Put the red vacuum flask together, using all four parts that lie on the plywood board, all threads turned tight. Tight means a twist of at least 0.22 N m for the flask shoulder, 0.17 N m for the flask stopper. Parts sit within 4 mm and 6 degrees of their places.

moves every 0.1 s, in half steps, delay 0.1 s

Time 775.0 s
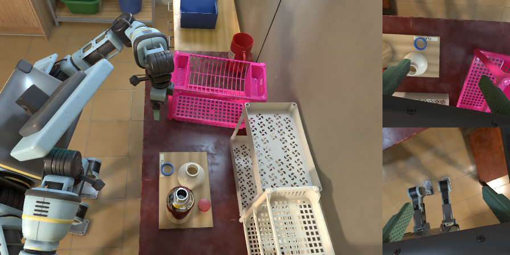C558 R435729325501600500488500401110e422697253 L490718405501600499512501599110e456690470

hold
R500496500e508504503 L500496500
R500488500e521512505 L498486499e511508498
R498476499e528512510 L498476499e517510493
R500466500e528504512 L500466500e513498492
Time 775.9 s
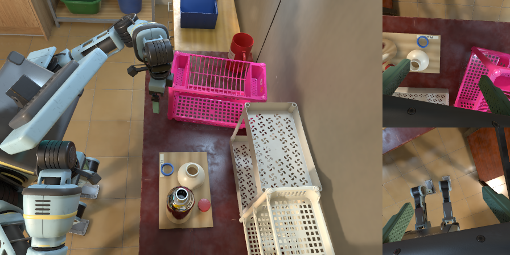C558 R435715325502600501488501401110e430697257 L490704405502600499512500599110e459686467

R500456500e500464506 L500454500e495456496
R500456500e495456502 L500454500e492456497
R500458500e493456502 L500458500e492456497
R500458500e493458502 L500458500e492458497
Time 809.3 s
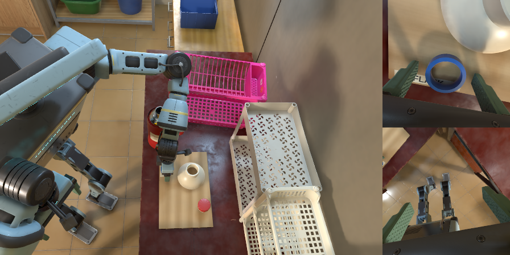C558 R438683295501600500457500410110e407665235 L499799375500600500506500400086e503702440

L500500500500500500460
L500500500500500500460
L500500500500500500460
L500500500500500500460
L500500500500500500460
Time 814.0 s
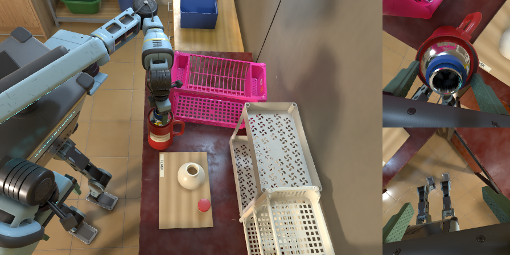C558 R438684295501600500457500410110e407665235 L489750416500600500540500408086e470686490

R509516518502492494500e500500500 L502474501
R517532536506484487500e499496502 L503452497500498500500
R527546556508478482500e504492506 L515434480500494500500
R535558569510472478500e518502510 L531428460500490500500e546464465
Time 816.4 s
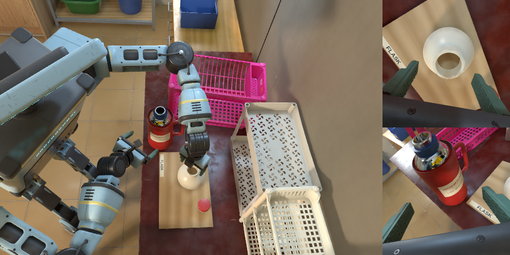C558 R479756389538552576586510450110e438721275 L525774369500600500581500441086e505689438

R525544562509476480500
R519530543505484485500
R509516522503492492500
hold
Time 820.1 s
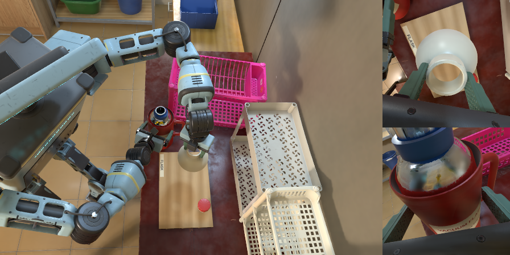C558 R490771412531542585594500465108e446720299 L522738374500600500590500457057e501673447

L457426557500484500500
L449440569502486501500
L442458577502486501500
L438474580501486503500
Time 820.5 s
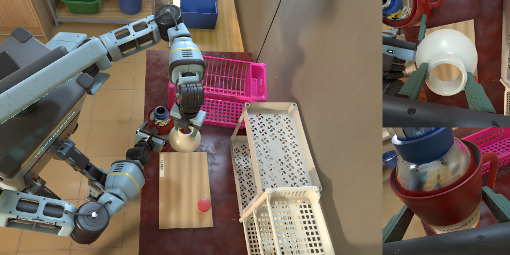C558 R490771412531542585594500465108e446720299 L511725388501600500595499467057e493669463

L435484583499488502500e443514584
L434490585500488500500e438522582
L433496585502488501500e434536581
L438502580501488503500e430540573
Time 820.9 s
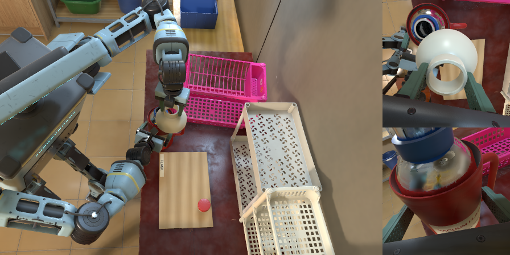C558 R490771412531542585594500465108e446720299 L497722406501600500597499476057e480675481

L451514561501490503500
L467520541500492500500
L485516520
hold
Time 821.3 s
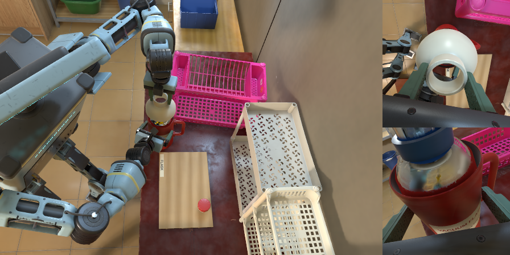C558 R490771412531542585594500465108e446720299 L489725416501600500598499482057e469681490

L500500500
hold
L500502500500496500500
L502516501500488500500
L504534501500480500500
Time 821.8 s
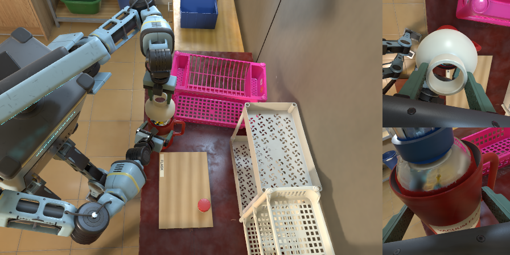C558 R490771412531542585594500465108e446720299 L489726416500600500599499484057e469682490

L504552501500484500500
L501560503
L497548501
L498530499
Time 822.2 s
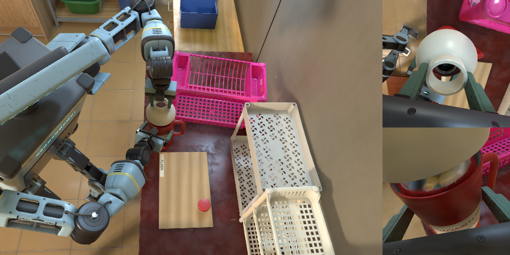C558 R490771412531542585594500465108e446720299 L490737417500600500600500493057e469684491

L501522498
L500518500500506500500
L500510500501528503500
L499510502499556502500
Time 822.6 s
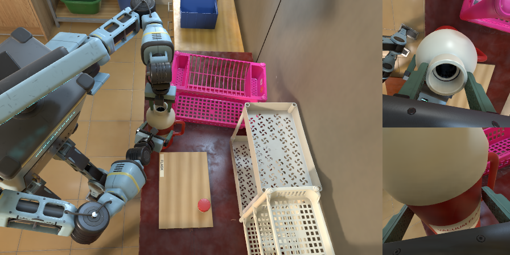C558 R490771412531542585594500466107e446719299 L490741416501600500599499489057e469684491

L499510502499580502500
L499510502501596503500
L499510502501606503500
L499508502501610503500
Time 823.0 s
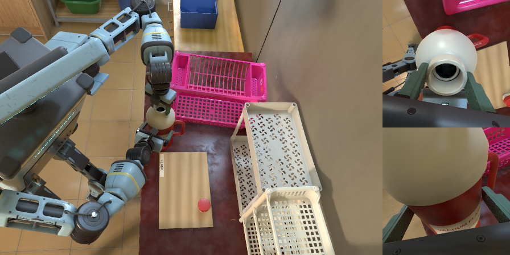C558 R490771412531542585594501465107e446720299 L490741416501600500574499433057e469685491

L499508502501612503500
L499508502501612503500
L499508502501612503500
L499508502501612503500
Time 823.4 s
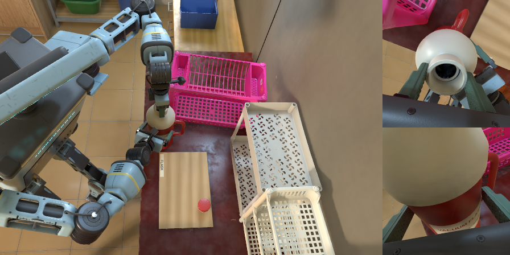C558 R490771412531542585594501465107e446720299 L490741416501600499501499400057e468685491

L499508502501612503500
L499508502501610503500
L499508502501610503500e504496499
L499508502501612503500e505496498
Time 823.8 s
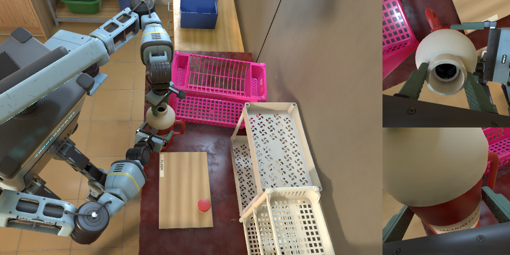C558 R490771412531542585594500465107e446720299 L490741417501600499435500424057e468686491

L499508502501612503500e507498498
L499508502501612503500e507500498
L499508502501612503500e505498498
L499508502501612503500
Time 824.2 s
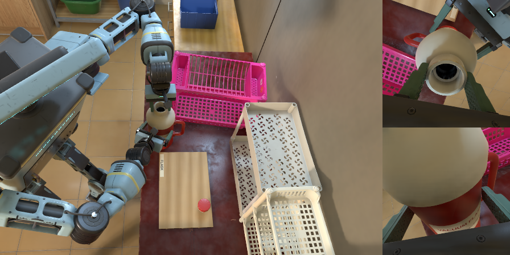C558 R490771412531542585594500465107e446720299 L490741417501600499400501497057e468685491

L499506502501612503500
L499506502502612501500
L499506502502612501500
L500506500502612501500
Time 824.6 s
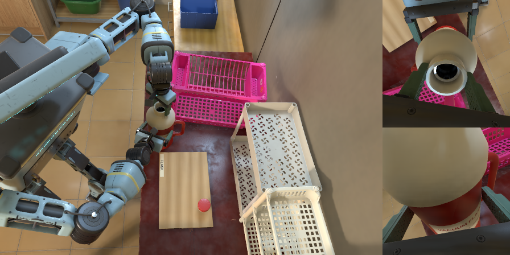C558 R490771412531542585594500465107e446720299 L490741417501600499430501571057e468685491

L500506500502610501500
L499506502502612501500
L499506502502612501500
L500506500502610501500
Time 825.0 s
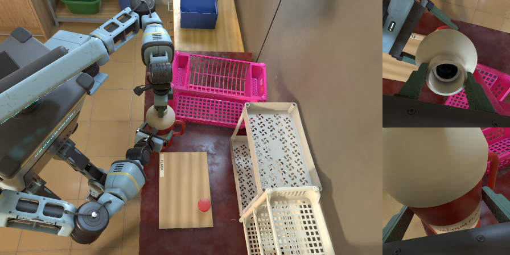C558 R490771412531542585594500465107e446720299 L490742417500600499505501600057e468685491

L500506500502606501500
L499506502502600501500
L499506502500586500500
L499506502502566501500
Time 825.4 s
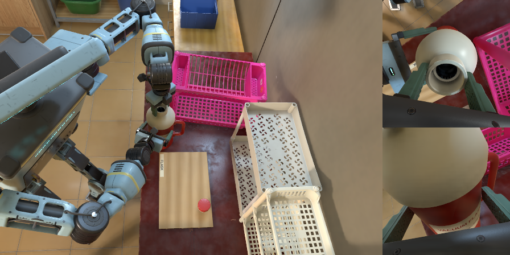C558 R490771412531542585594500465107e446720299 L490742416500600500579500561057e469685491

L499506502502538501500
hold
hold
L499506502502502501513
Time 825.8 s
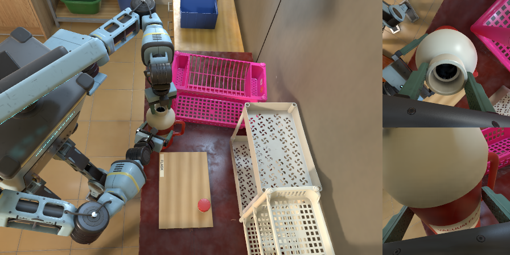C558 R490771412531542585594500465107e446720299 L490742416501600500591500541057e469685491

hold
L500504500
L500500500500500500500
L500498500500494500500
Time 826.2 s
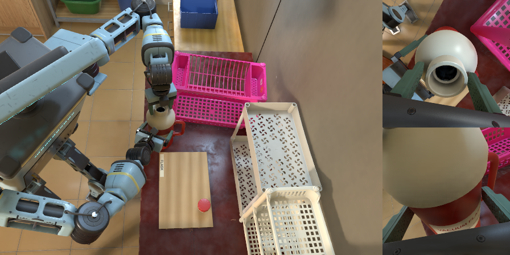C558 R490771412531542585594500465107e446719299 L490742417500600500591500540070e469686491

L500500500500472500500
L500500500500444500500
L500500500500420500500
L500500500500404500500
